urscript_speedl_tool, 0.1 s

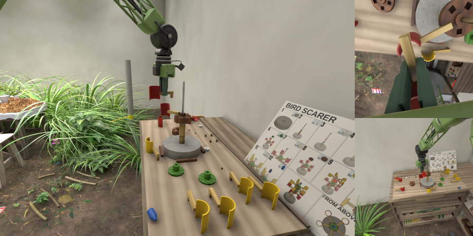R -57 164 789, 0 100 0, 55 0 -84, 11. Base. Camera 413, 1 32 95, 100 -3 0

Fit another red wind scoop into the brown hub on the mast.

speedl(in_tool([-0.068, 0.233, 0.036, 0.01, -0.01, 0.11]), a=5)
rq_move(255)
set_base([0.000, 0.000, 0.00])
